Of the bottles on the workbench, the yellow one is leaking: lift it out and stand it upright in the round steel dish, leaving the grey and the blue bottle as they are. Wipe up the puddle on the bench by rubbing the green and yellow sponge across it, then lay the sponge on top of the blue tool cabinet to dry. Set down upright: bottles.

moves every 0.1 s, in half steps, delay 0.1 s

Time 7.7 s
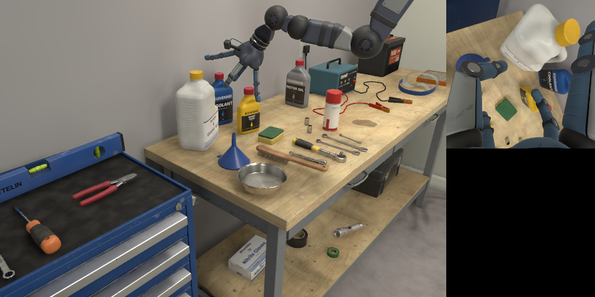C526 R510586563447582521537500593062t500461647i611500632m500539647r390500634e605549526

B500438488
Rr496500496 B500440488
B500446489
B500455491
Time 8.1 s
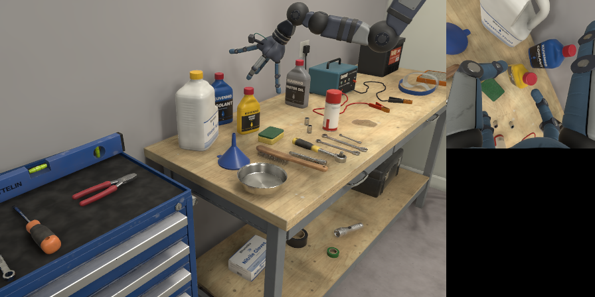C526 R528586583448582523540500592062t500461647i610500633m500539647r391500634e619549541

Ri504500496 B500466493
B500480496
Rr496500497
hold
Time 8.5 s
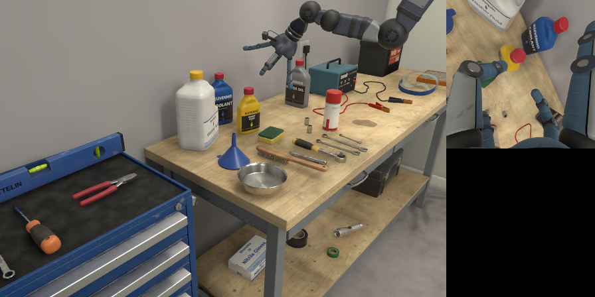C526 R539586594448582524542500591062t500461647i610500633m500539647r391500634e631549552

Ri504500496
Rr496500496
hold
Rr496500497
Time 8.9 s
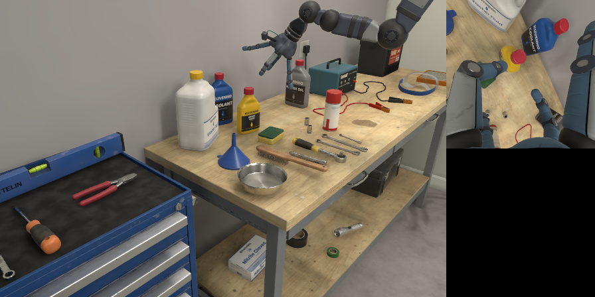C526 R538586594448582524541500591062t500461647i610500633m500539647r389500632e630549552

Ri506500494
hold
Ri504500496r499500499
Ri504500496
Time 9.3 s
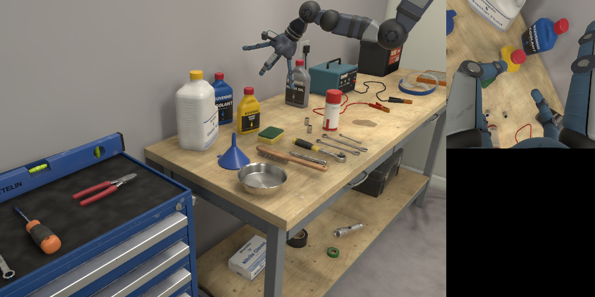C526 R538586594448582524541500591062t500461647i611500632m500539647r385500629e631549552

R497504499
R491512500i504500496
R481524502500498500500
R469538505
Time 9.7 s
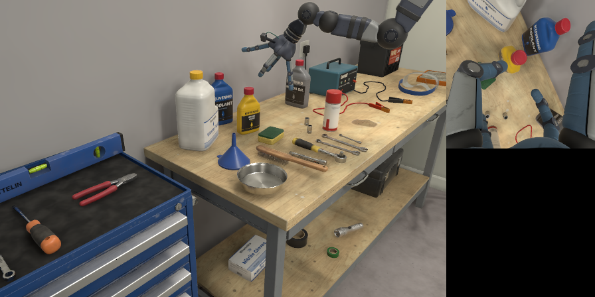C526 R537588594448582524541500591062t500461647i610500633m500539647r386500629e630549552

R462550509
R459558511500498500500i504500496
R462556513
R470546512
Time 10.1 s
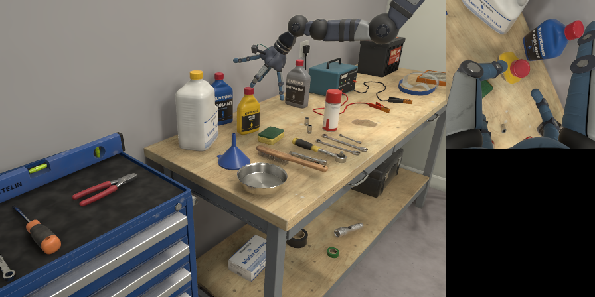C526 R529599596448582523540500592062t500461647i610500633m500539647r386500629e624545554

R477536508t500503500m500497500
R483526506t500506500m500495500
R489516505
Rt500506500m500495500
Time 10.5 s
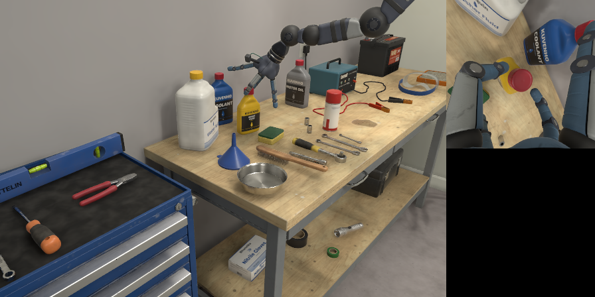C526 R524607598448582523540500592053t500466647i610500633m500535647r386500629e617540557

Rt500506500m500495500
Rt500505500m500495500
Rt500506500m500495500
Rt500505500m500495500
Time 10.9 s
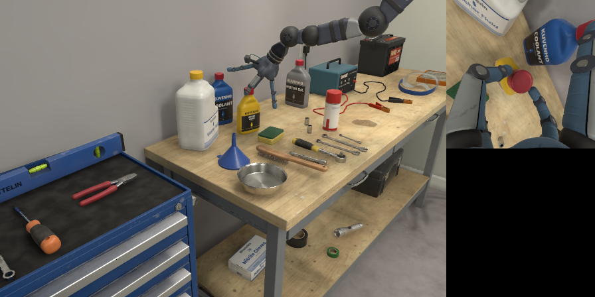C526 R524607598448582523540500592042t500472647i610500633m500530647r386500629e617540557

Rt500501500m500495500
Rm500495500
Rm500495500
Rm500495500
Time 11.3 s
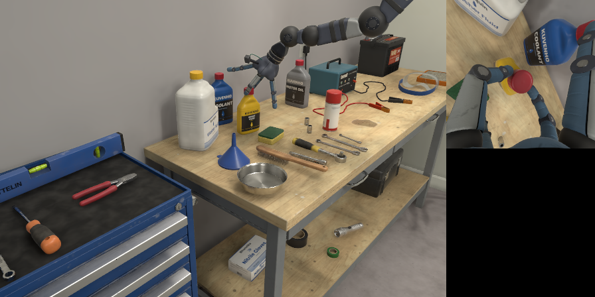C526 R524607598448582523540500592037t500472647i610500633m500525647r386500629e617540557

Rt500509497i504500497m500491496r501500501
Rt500518492i501500499m500479489r505500504
Rt500526487i497500502m500469481r506500505
R500496500i493500505m500469481r506500505
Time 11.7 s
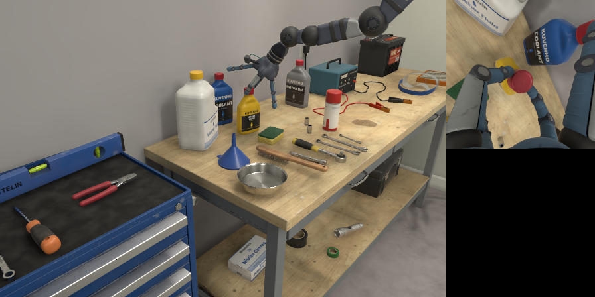C526 R524607598448582523540500592033t500475646i610500633m500523646r389500632e617540557

R500484500i494500505m500468481r506500505
R499468494i493500505r506500505
R497448479501496502500i493500504r507500505
R500438458501492502500
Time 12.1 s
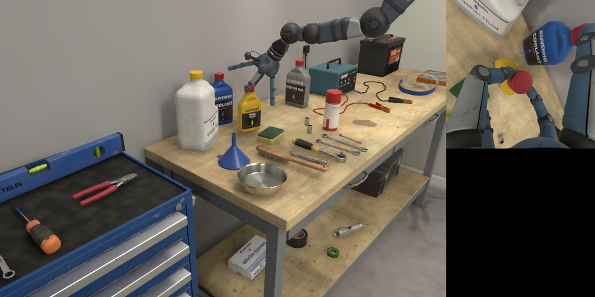C526 R524603597448582523540500592032t500475646i603500638m498523646r395500637e618541557

R504442432500488500500i494500504m503468481
R503454412500484500500i493500504r504500502
R503466402500482500500i493500504r504500502
R503474399500480500500i497500501r505500503
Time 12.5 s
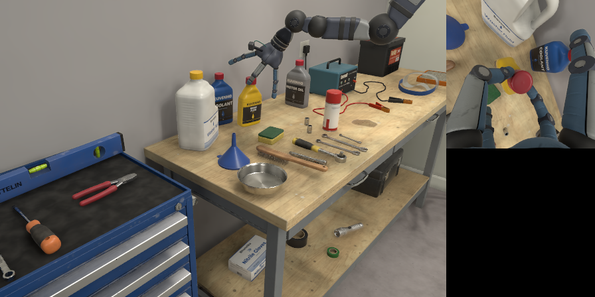C526 R525592581445582518530500595032t500475646i595500643m499523646r401500641e622545551

R503480397500480500500i498500501r505500503
R504486396500480500500i498500501
R504490396498478501500
R504494396498478501500
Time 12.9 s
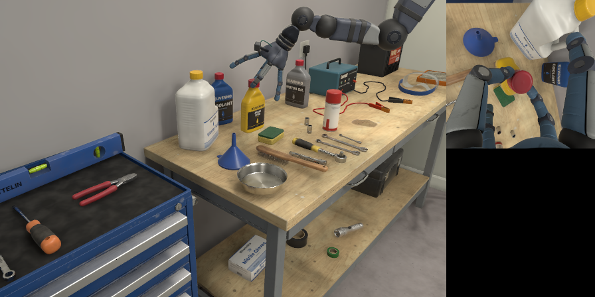C526 R526588559443582510516499599032t500475646i592500644m499523646r406500644e626548543

R503496397500478500500
R502496395500478500500
R504498395500478500500
R504498395500476500500
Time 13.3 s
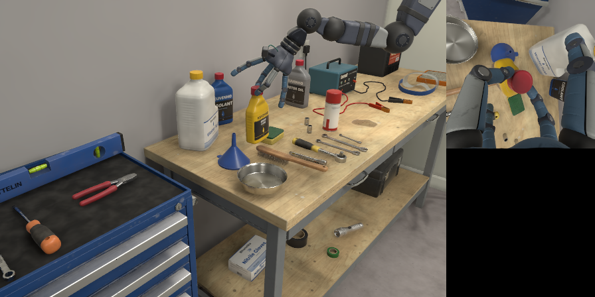C526 R526588534443582499498499600032t500475646i591500645m500523646r406500644e628549536

R504500395500476500500
R503498397498478501500
R504500396497478499500
R504498401499480498500
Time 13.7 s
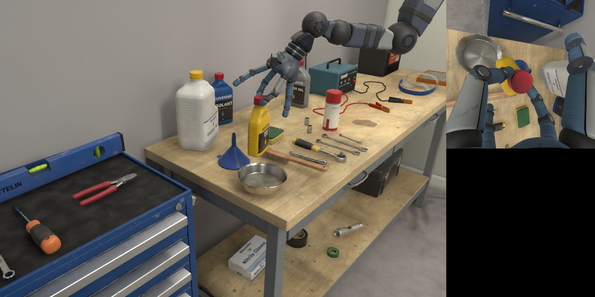C526 R527588514443582491483500599032t500475646i591500645m500523646r406500644e628549532

R502498411500482500500
R502498428498484501500
R501498451498490501500
R501498469500494500500
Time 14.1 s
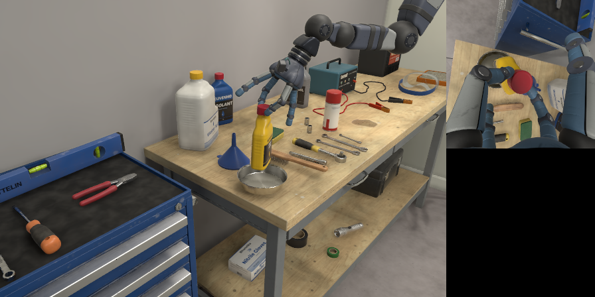C526 R528589496445582483471500596032t500475646i591500645m499523646r406500644e625547526

hold
hold
hold
hold
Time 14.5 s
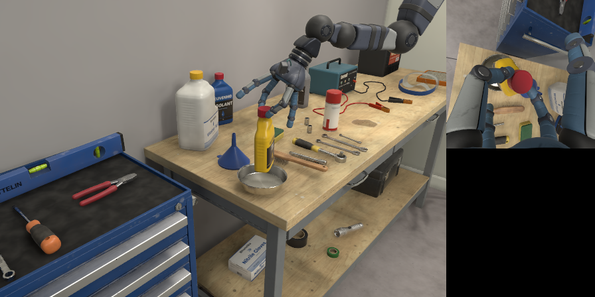C526 R528589494446582483469500595032t500475646i591500645m499523646r406500644e625547525

R499508498
R497520499
R497534499
R496544500498500501500
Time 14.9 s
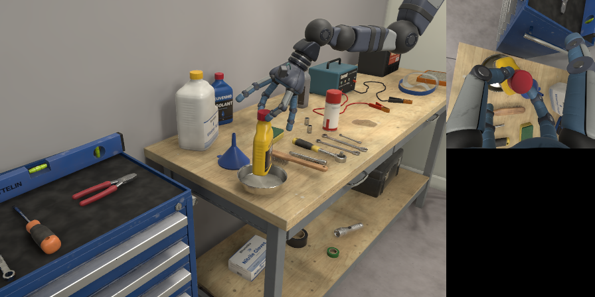C526 R527593494446582483469500595032t500475646i591500645m500523646r406500644e625547525

R496546502
R498538501
R497526499
R499518498t500518491i499500500m502475486
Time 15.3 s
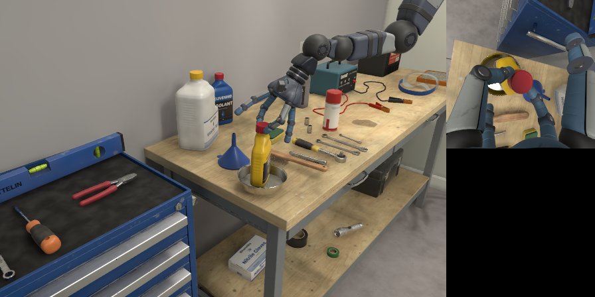C526 R527602494446582482469500595032t500475646i591500645m500523646r406500644e625546525

R500510500t500506498m501491497
Rt500499500i501500500m499500500
R500500500i501500500m499500500
Rt500499500m500500499
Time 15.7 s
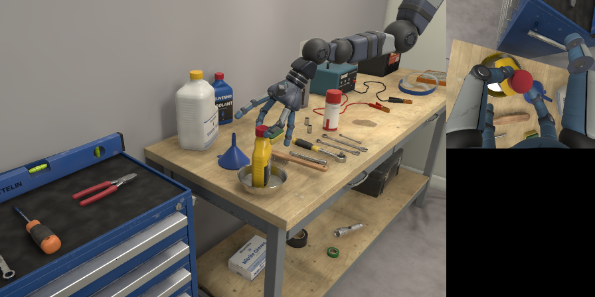C526 R527603494445582482469500595036t500473647i592500645m499525647r406500644e625546525

Rm500500499
Rt500497499m500502499
Rt500493500i507500496m500508500r493500496
Rt500490500i513500492m501512500r488500493
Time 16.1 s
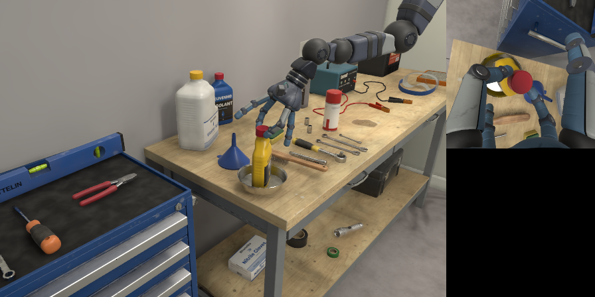C526 R527603493445582482469500595042t500470646i592500644m499528646r405500644e625546525

Rt500489500i517500489m501513500r485500490
Rt500491500i513500491m500510500r487500490
Rt500495500i511500492m500506500r490500492
Ri507500494
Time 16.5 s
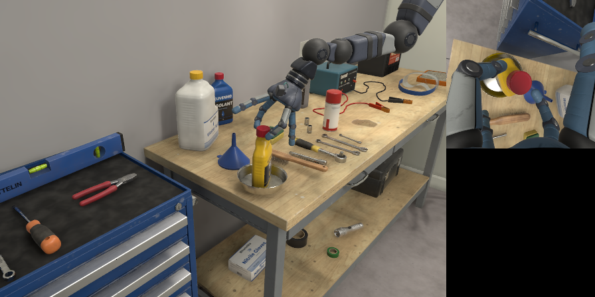C526 R527603493445582482469500595065t500459647i608500635m500540646r391500634e625546525

Ri505500496r496500497
hold
hold
R505490502t500497500m500504500r499500499
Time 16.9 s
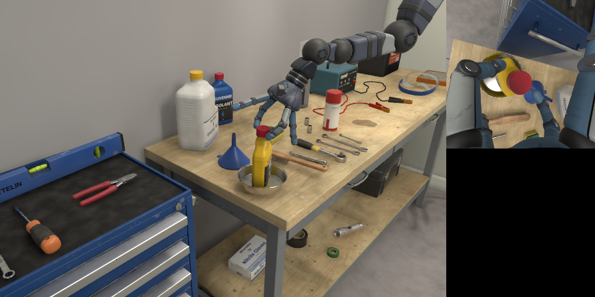C526 R527603493445582482469500595067t500458647i615500629m500541646r386500630e625546525

R513480505t500493500m500507500
R521468508t500490500m500510500
R528454509t500489500m500512500r498500498
R536440512t500489500m500512500
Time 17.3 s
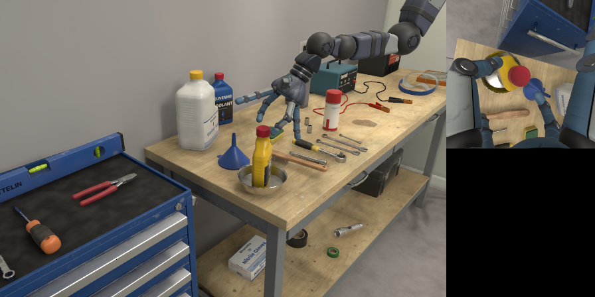C526 R531596495445582482469500595086t500448647i614500629m500551646r387500631e629549527

R542432514t500489500m500512500
R537436513t500492500
R531448510m500505500
R523462507
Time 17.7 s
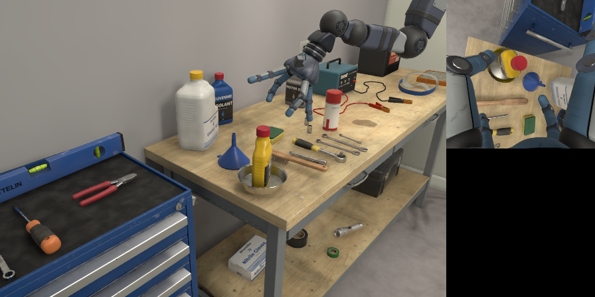C526 R538584497445582482469500595107t500438647i614500629m500561646r387500631e634551528

R516474506
R508486503
hold
hold
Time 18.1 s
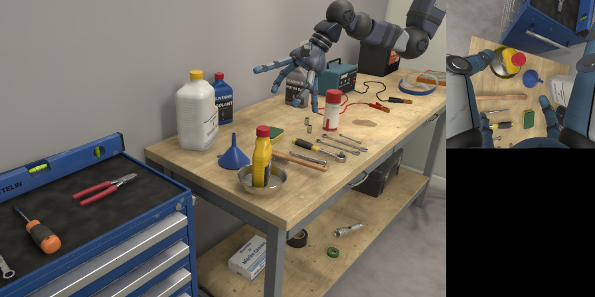C526 R541580498445582482469500595109t500437647i614500629m500562646r387500631e635551529

hold
hold
hold
Rt500496501i496500503m500504501r502500501
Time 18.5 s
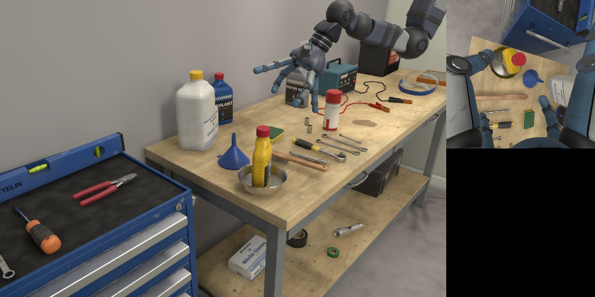C526 R541580498445582482469500595109t500437647i614500629m500562646r387500631e635551529

Rt500489502i487500510m500511502r511500508
Rt500483501i478500514m500518501r520500513
Rt500484499i477500513m500519499r521500511
Rt500489498i483500508r514500506
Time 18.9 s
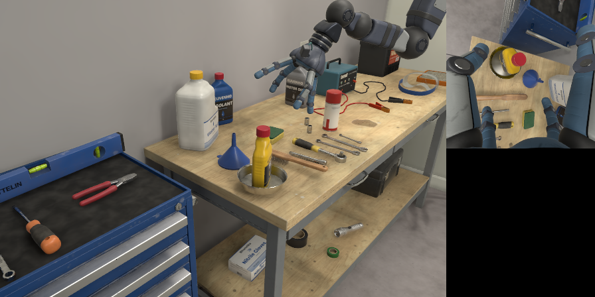C526 R541580498445582482469500595138t500423648i599500640m500577648r404500643e635551529

Rt500492498i491500504
Rt500496500
Rt500499500
R501502502501500502500t500505500i497500501m500498500r502500500
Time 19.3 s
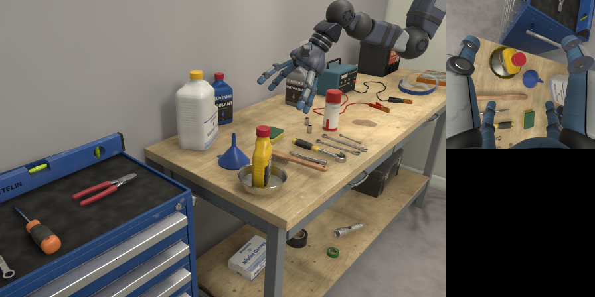C526 R541580498445582482469500595150t500413647i587500646m500586647r414500647e635551529

R505508511500502504500t500509500i494500500m500495500r505500500
R513516523497504508500t500510500i491500500m500492500r508500500
R521528541496510511500t500510500i489500500m500490500r510500500
R531540556495514513500t500508500i489500500m500489500r510500500
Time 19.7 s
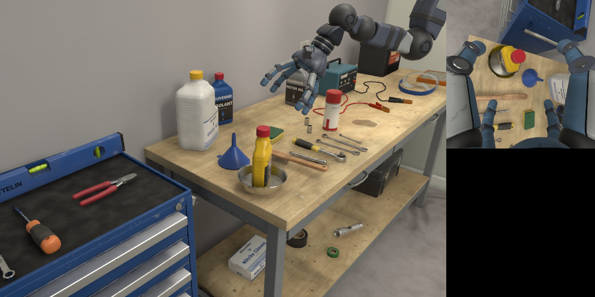C526 R544583503441579483473501596136t500425647i577500647m500577647r423500647e642554531

R539552568494518511500t500506500i489500500m500489500r511500500
R542558580494520507500t500504500i489500500m500489500r511500500
R541558582497520499500t500504500i496500500m500496500r504500500
R543558582499522489500t500506500i495500500m500496500r504500500
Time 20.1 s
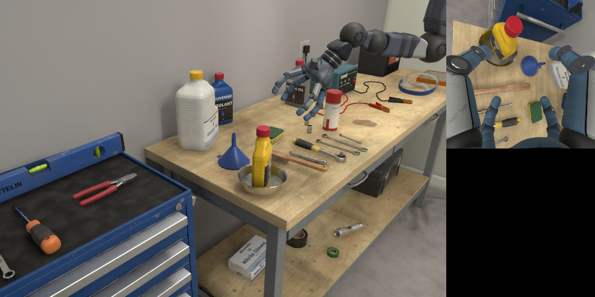C526 R552595519435575489486503599117t500432647i565500647m500565647r434500647e658556537

R542558580500524482500t500498500i496500500m500496500r504500500
R543560582500526476500t500506501i482500500m500483500r517500500
R541558582499526474500t500499500i499500500m500499500r501500500
R541558582499528474500t500503500r498500500
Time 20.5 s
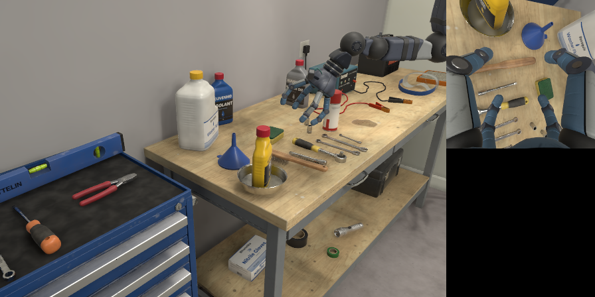C526 R561607536447585499505504600103t500436648i555500647m500556647r444500647e662556537

R541558582498528477500t500501499
R540558581497530479500
R537552573497528484500
R531544563498524486500
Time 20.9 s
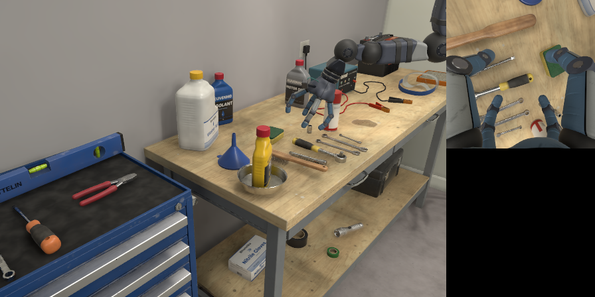C526 R569619552460591506524505597109t500437647i562500647m500562647r438500647e661556537

R524532546498518490500
R514520531499514494500
R508510516
hold
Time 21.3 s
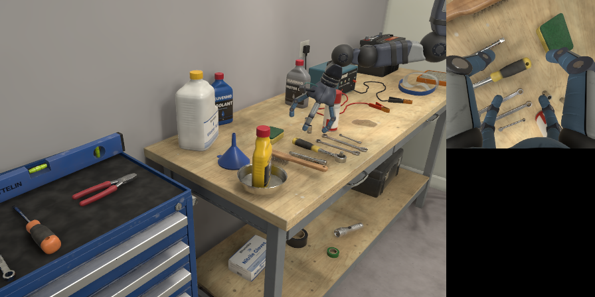C526 R574625560466594509536504593109t500437647i562500647m500562647r438500647e659556538

hold
hold
B502504496
B508514483
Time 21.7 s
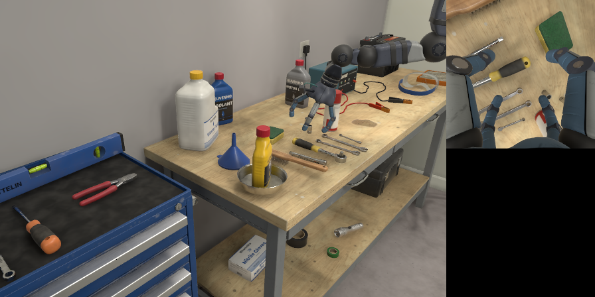C526 R574625561467594509536504593109t500437647i562500647m500562647r438500647e659556538

B516527466
B523539452
B527546444
B528547442
